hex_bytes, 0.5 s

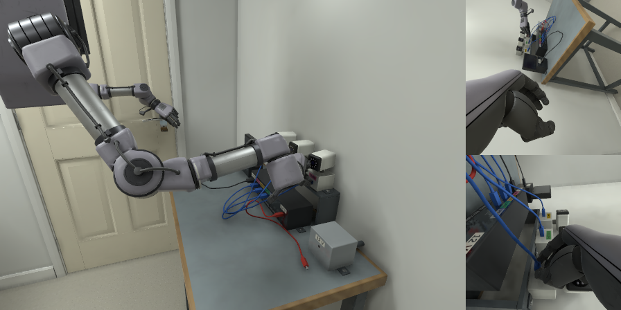R 230 365 696, 72 62 33, -23 -24 94, 0, tips 15 37 124, 22 60 127, 5 42 120, -12 44 56, -28 40 51. L -325 362 1361, 51 81 29, -64 13 75, 29, tips 15 -25 124, 22 -69 125, 5 -69 125, -11 -40 66, -27 -38 59. Base. Camera 514, 0 37 93, 100 0 0

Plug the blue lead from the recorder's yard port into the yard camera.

7CC7FC6FE800800800F227F674781F80F89C811800851811800800800800800800800800800800800800B1C800800800800800800800800800800800800800800800800800800
